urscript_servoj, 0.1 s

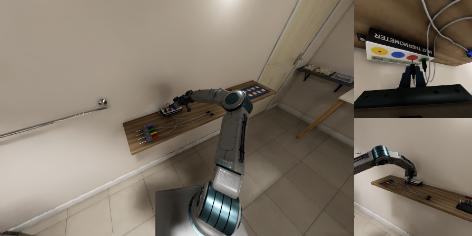R joints 34 63 52 81 -3 26 -66, 758 90 76, 43 61 -67, -82 57 -1, 11. Torso joints 572. Base. Camera 5 139 686, 71 -9 -70, -13 -99 0
servoj([0.5867, 1.1014, 0.9028, 1.4144, -0.0443, 0.4470, -1.1591])
rq_move(230)
set_torso([0.572])
set_base([0.000, 0.000, 0.0000])

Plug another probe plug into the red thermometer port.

servoj([0.5859, 1.1083, 0.9012, 1.4146, -0.0463, 0.4418, -1.1626])
rq_move(255)
set_base([0.000, 0.000, -0.0001])
